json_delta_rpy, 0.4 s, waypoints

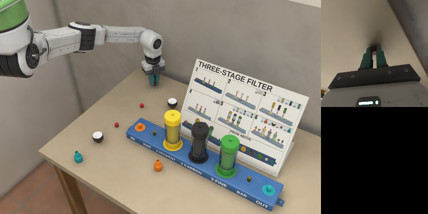R 936 -70 19, 0 0 -100, 79 -61 0, 16. Base. Camera -144 -689 1002, 65 35 -68, 45 -89 -3

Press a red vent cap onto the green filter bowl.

{"arm": {"position": {"x": -99.8, "y": -90.3, "z": 71.4}, "rotation": {"roll": 0.0, "pitch": -0.1, "yaw": 0.0}, "grip": 0.08}}
